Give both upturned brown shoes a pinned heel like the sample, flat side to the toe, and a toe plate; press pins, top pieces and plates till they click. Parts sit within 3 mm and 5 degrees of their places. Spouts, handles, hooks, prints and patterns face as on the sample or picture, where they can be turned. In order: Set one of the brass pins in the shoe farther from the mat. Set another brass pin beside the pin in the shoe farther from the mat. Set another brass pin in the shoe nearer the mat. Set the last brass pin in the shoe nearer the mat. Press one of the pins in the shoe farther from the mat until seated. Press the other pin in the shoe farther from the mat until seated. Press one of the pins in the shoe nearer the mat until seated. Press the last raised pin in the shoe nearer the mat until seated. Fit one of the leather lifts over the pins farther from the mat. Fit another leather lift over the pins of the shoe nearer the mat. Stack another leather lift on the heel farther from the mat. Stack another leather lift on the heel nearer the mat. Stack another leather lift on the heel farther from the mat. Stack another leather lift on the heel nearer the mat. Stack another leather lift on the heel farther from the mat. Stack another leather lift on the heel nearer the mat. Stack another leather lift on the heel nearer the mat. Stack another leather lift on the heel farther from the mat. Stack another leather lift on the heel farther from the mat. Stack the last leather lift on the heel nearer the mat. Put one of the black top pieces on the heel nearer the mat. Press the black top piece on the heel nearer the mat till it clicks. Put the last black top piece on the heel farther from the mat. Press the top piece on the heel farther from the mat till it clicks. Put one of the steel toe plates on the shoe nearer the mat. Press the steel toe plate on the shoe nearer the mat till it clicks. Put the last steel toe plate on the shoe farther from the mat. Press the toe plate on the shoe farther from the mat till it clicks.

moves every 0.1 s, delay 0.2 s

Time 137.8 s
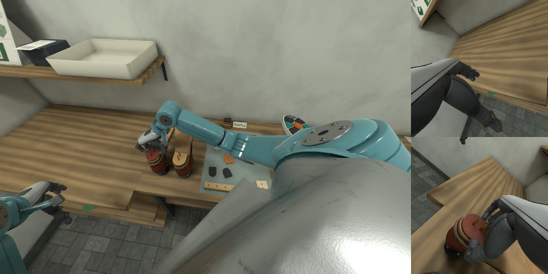C549 R450620329502600490401504513030t517516607i516579608m506545563e538595318 L397610278500600500567500426096t515512623i521394624m504394625e430606205 E458549

Rt498493507i499506508m500499504
Rt499496506i500504506m500498507
Rt499498503i500501503m500498508
Rt500500501i500499500m500500506
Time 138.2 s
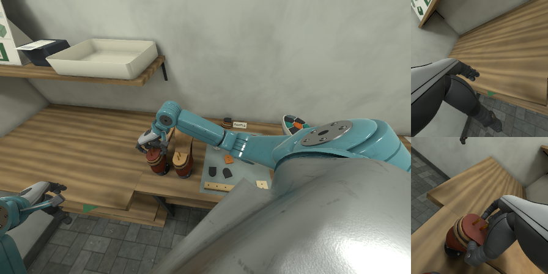C549 R450620329503600490401504513038t515510613i515584615m506544565e538595318 L397610278500600500567500426096t515512623i521394624m504394625e431606205 E458549

R500499500m500501505
R500498500
R500496500
R500494500500501500500
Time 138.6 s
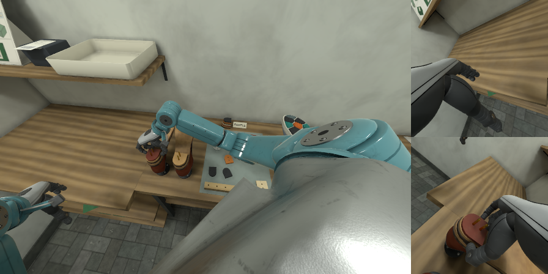C549 R450620329502600490401504513039t515510615i515584616m506543573e538595318 L397610278500600500567500426096t515512623i521394624m504394625e430606205 E458549

R500488500
R499478500
R509473504
R525474510500502500500
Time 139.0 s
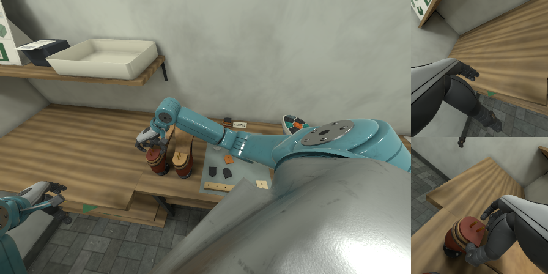C549 R450616329502600490401504514039t515510615i515584616m506544574e538595318 L397610278500600500567500426096t515512623i521394624m504394625e430606205 E458549

R541481517500507500500e531499505
R552491521500514500500
R557499522501519500500
R558501523501521500500
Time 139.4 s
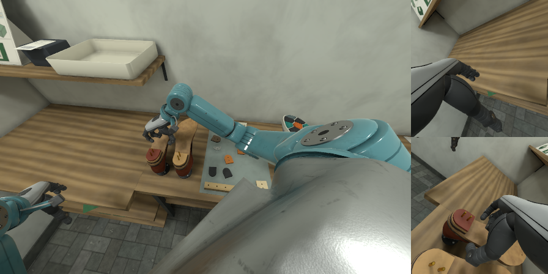C549 R462606334501600491402503522039t515510615i515584616m506544574e544592322 L397610278500600500567500426096t515512623i521394624m504394625e430606205 E458549

R558501523501522500500
R557501523501523499500e548496485
R557503523501523498500e544496482
R557506523501522499500e541496478
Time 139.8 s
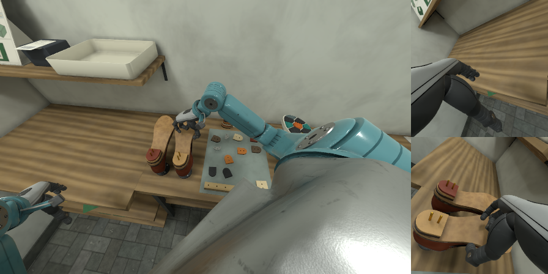C549 R488607344498600492414502551039t515510615i515584616m506544574e568592318 L397610278500600500567500426096t515512623i521394624m504394625e430606205 E458549

R557510522501522499500e537498473
R556515522502523498500e530501469
R555520522502523498500e523504467
R553525522501523498500
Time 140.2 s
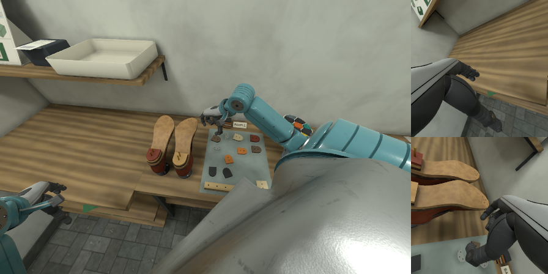C549 R512609354496600495436502577039t515510615i515584616m506544574e586591308 L397610278500600500567500426096t515512623i521394624m504394625e430606205 E458549

R552529521501523499500
R551532520501523498500
R550533519501523498500
R550533520501523498500
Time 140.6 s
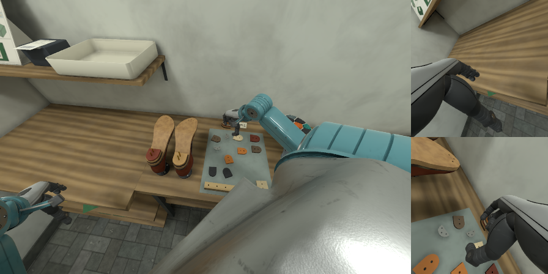C549 R535620364497600498466501594039t515510615i515584616m506544574e594593294 L397610278500600500567500426096t515512623i521394624m504394625e430606205 E458549

R550534520500523498500
R549534519500523498500
R546533518501520498500
R540531516501515499500
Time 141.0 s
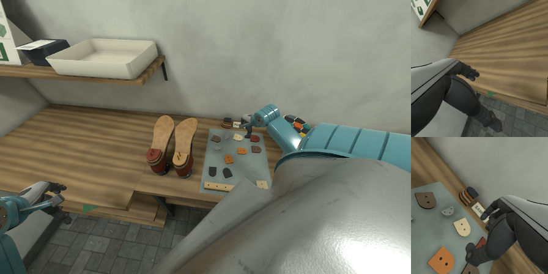C549 R560635373499600499504501600039t515510615i515584616m506544574e593597285 L397610278500600500567500426096t515512623i521394624m504394625e430606205 E458549

R532528513500509499500
R522524509500505499500
R513517505
R505508502
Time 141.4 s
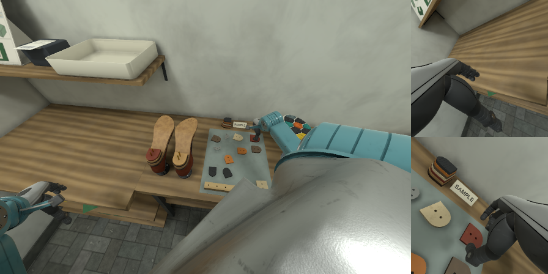C549 R575647379500600500519500598039t515510615i515584616m506544574e591599285 L397610278500600500567500426096t515512623i521394624m504394625e430606205 E458549

R501502500
hold
hold
R499504500
R499507500
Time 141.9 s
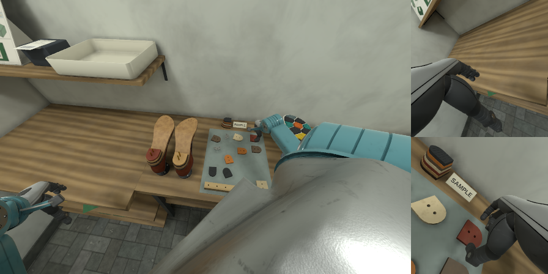C549 R576649380500600500520500598039t515510615i515584616m506544574e591599285 L397610278500600500567500426096t515512623i521394624m504394625e430606205 E458549

R500510500
R500511500
R500511500
R500509500
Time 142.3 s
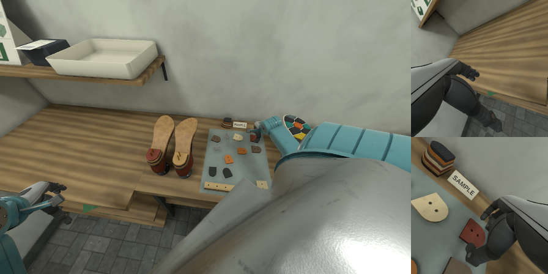C549 R576653380500600500520500598039t515510615i515584616m506544574e589600285 L397610278500600500567500426096t515512623i521394624m504394625e430606205 E458549

R500507500
R500505500
hold
hold
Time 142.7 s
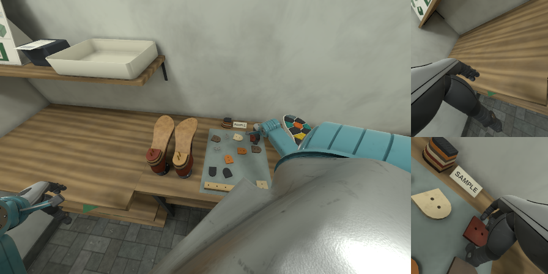C549 R576655380500600500520500598039t515510615i515584616m506544574e588600285 L397610278500600500567500426096t515512623i521394624m504394625e430606205 E458549

hold
R500510499t501505493i501495493
R500515499
R500514499t501505494i500495493
Rt501504497i500495497
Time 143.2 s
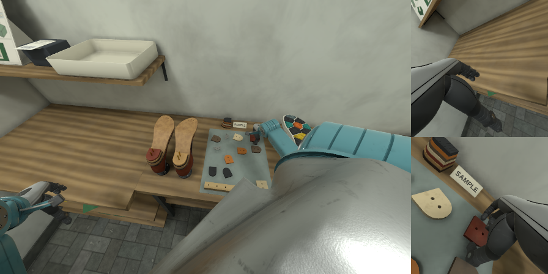C549 R576656380500600500520500598035t515512611i516581612m506544574e588600286 L397610278500600500567500426096t515512623i521394624m504394625e431606206 E458549

Rt501504499i500498499
Rt501504500i501496500m500500499
Rt501507499i501492499m500500497
Rt501510499i502489498
R500504499m500500497
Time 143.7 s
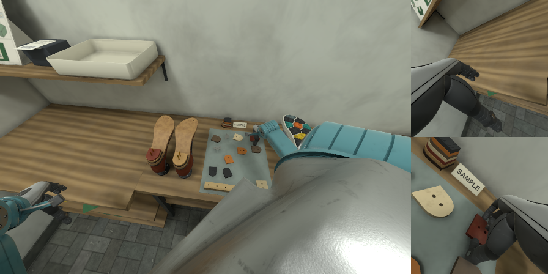C549 R576658380500600501520499598029t515517607i516579607m506544573e588601286 L397610278500600500567500426096t515512623i521394624m504394625e431606206 E458549

R500502499t501511498i502488497m500500497
R501499499m500500497
R501496499
R500492499m500500497
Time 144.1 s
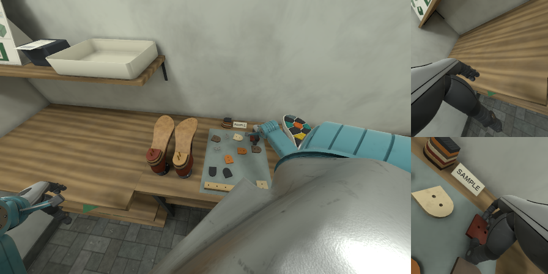C549 R576657380500600500520500598028t515517607i516578607m506544569e588601285 L397610278500600500567500426096t515512623i521394624m504394625e430606205 E458549

R499488499
R499481496
R498473491m500500497
R495465481
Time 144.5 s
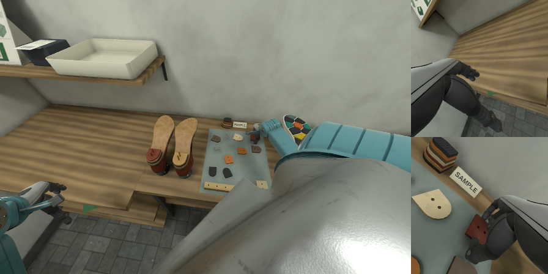C549 R576653379500600500520500598028t516517607i516578607m506544566e589600285 L397610278500600500567500426096t515512623i521394624m504394625e430606205 E458549

R493464469e514494477
R489483456m500501498
R487505448
R487521448
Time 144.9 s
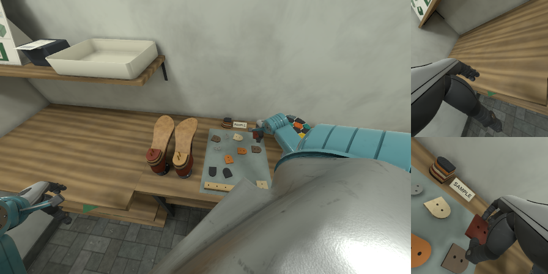C549 R573639369500600501520499598028t516517607i516578607m506544564e593598278 L397610278500600500567500426096t515512623i521394624m504394625e430606205 E458549

R488528453
R491529462e494498464
R493527471e502492477
R495522481e503493487
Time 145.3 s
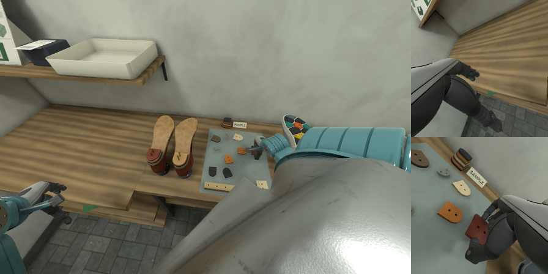C549 R568650346500600500520500598029t516517607i516578607m506545562e590599254 L397610278500600500567500426096t515512623i521394624m504394625e430606205 E458549

R497517489e503496495
R499510496
R500503499
hold
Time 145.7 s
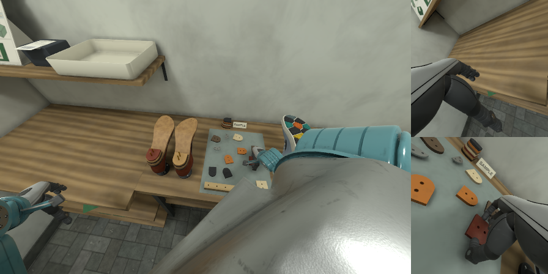C549 R566657340500600500520500598029t516517607i516578607m506545562e591597251 L397610278500600500567500426096t515512623i521394624m504394625e431606205 E458549

hold
Rt501508498i501491498
Rt500503499i500497499
Rt500499500i500501500
Ri500501501
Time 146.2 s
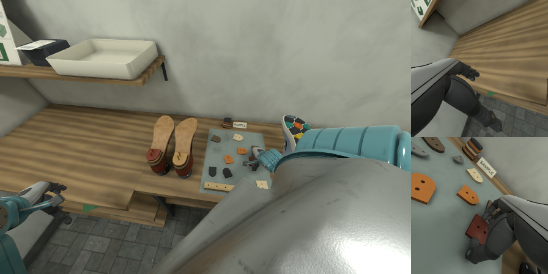C549 R566657340500600500520500598029t516517607i516578607m506545562e592597251 L397610278500600500567500426096t515512623i521394624m504394625e431606205 E458549

Rt500498501i500501503
Rt499497502i500502504
Rt499493507i500506509m500500502
Rt498492509i499507510m500499506
Ri499509509m500498507
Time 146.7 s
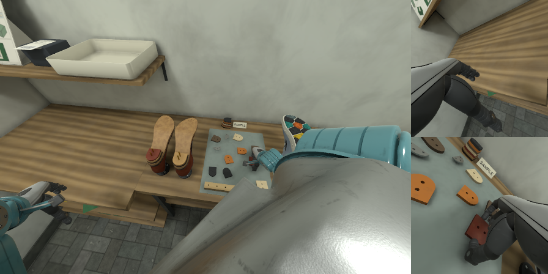C549 R566657341500600500520500598032t516515608i516579609m506545562e592597251 L397610278500600500567500426096t515512623i521394624m504394625e431606205 E458549

Rt498494504i499510506m500499507
Rt498494502m500500506
R502509498i499511502
R502508498t500495501i499512502m500500503
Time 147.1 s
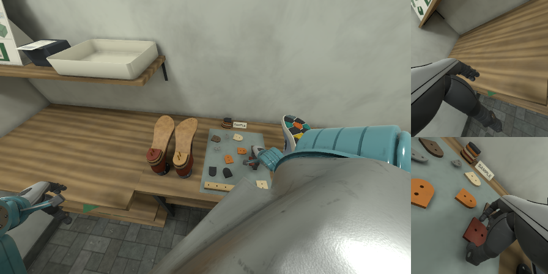C549 R566655341500600502519498598035t514511616i516580618m506543569e592597251 L397610278500600500567500426096t515512623i521394624m504394625e431606206 E458549

R502506499t501496500i499512501
R502502499t502501499i499504500m500500501
R501494500498499500500t502507498i500496499m500500499
R500486500498496500500t502512498i501488498m500500497
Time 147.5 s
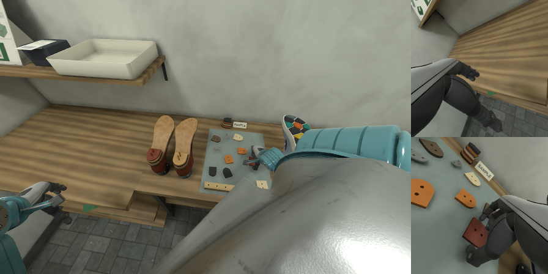C549 R566655341500600502519498598041t513507617i515585620m506543574e592597250 L397610278500600500567500426096t515512623i521394624m504394625e431606206 E458549

R500484500499488500500t501512498i501487498
R500488500500480500500t501507499i501492499m500500497
R500491501500471501500t499492500i499507498m500500503
R500492500499464501500
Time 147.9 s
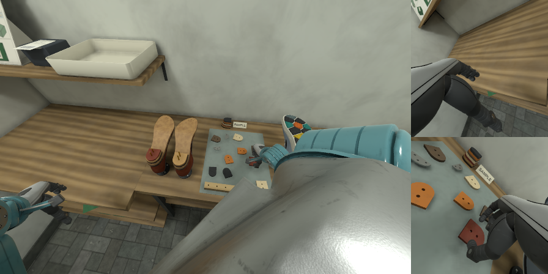C549 R566650340500600500511500599027t516518615i516577618m506543572e597593252 L397610278500600500567500426096t515512623i521394624m504394625e431606205 E458549

R500492499499461500500e543443537
R500491500500461500500e531447539
R499492500500465501500i500501500e520455537
R500493501500470501500e511467532
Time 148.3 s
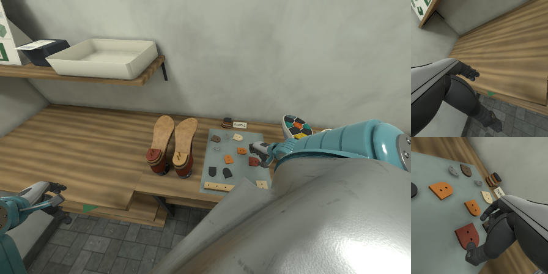C549 R566646340501600499462501592037t515511615i515583616m506543574e615573263 L397610278500600500567500426096t515512623i521394624m504394625e430606205 E458549

R501494500500471500500e504482523
R500493500500469500500e499499513
R499492500499467501500e494517505
R498491500500464501500e489530503
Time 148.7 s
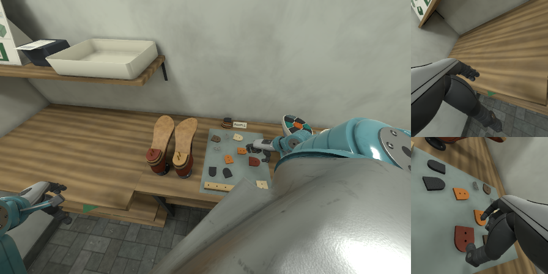C549 R566643340501600500420501559039t515510615i515584616m506543575e621559277 L397610278500600500567500426096t515512623i521394624m504394625e430606205 E458549

R499491500500462501500e486532508
R500491500500460500500e487523519
R500492499500460500500e491507531
R500492500500460500500
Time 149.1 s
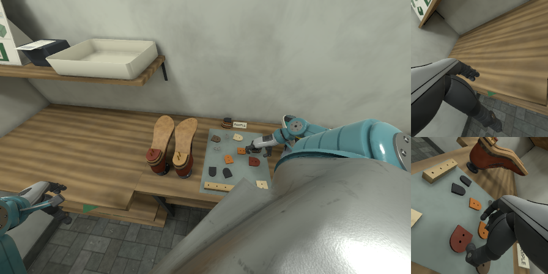C549 R566640341500600500401500517039t515510615i515584616m506543575e617569278 L397610278500600500567500426096t515512623i521394624m504394625e430606205 E458549

R500491500499460499500
R500491500500460499500
R500492500500460500500
R499498500500460500500e488482538
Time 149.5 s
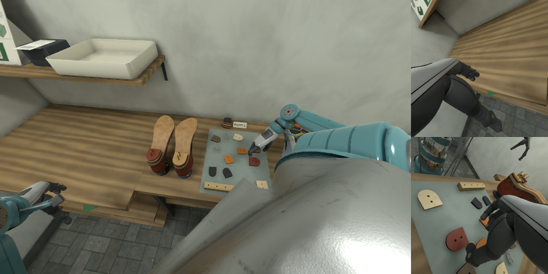C549 R566635340500600500409500458039t515510615i515584616m506543575e614568293 L397610278500600500567500426096t515512623i521394624m504394625e430606205 E458549

R499504501500461500500
R500508501500465500500
R500509500500471500500
R500514500500480500500
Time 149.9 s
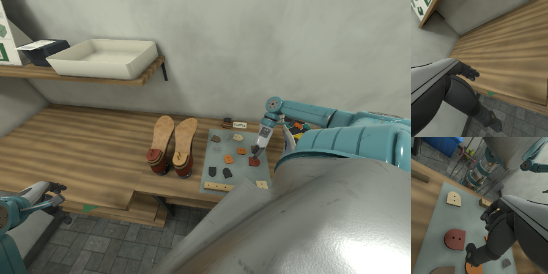C549 R565635341499600500449500414039t515510615i515584616m506543575e609562308 L397610278500600500567500426096t515512623i521394624m504394625e431606205 E458549

R500521500500489500500
R500526500500495500500
R500527499
R499519499
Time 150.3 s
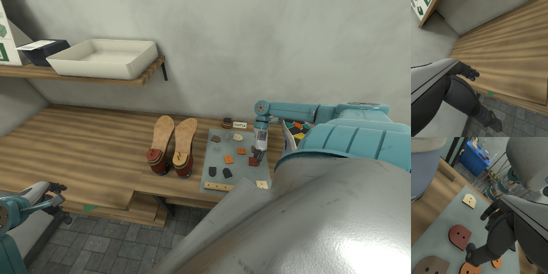C549 R566641341500600500479499402039t515510615i515584616m506543575e603562315 L397610278500600500567500426096t515512623i521394624m504394625e431606205 E458549

hold
R500501500
hold
hold
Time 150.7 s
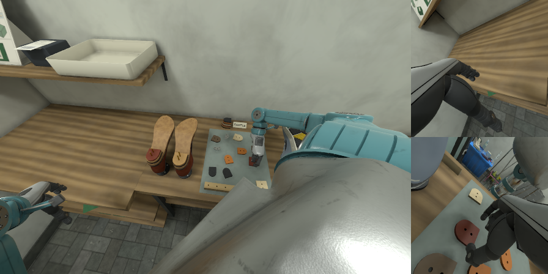C549 R565649341500600499480499402039t515510615i515584616m506543575e601569315 L397610278500600500567500426096t515512623i521394624m504394625e431606205 E458549

R500503500
R499506500
R499509500
R499511499
R499511500
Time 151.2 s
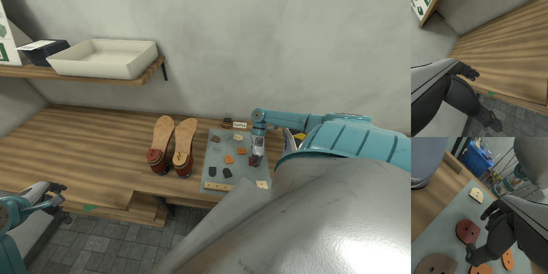C549 R565651341500600500480500402039t515510615i515584616m506543575e600570314 L397610278500600500567500426096t515512623i521394624m504394625e431606205 E458549

R500510500
R500508500
R500505500
R500503500
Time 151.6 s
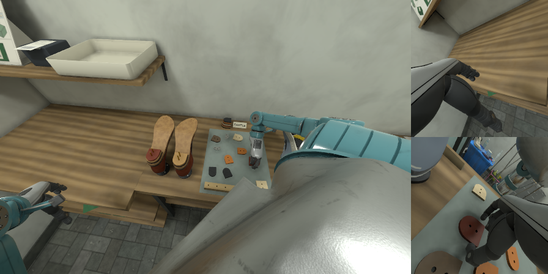C549 R565655341500600499480499402039t515510615i515584616m506543575e598573314 L397610278500600500567500426096t515512623i521394624m504394625e431606205 E458549

Rt500499501
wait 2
R501509500t501504494i501496493
R501514500t501505493i501495493
R500514499t501505493i501495493
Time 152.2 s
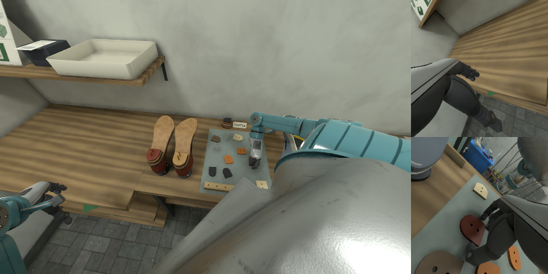C549 R565656341500600500480500402038t515510615i515584616m506543575e598574314 L397610278500600500567500426096t515512623i521394624m504394625e431606205 E458549

Rt501504497i501495497
Rt501505499i500494500
Rt500503500i500496500m500500499
R501506497t501507499i501492499m500500497
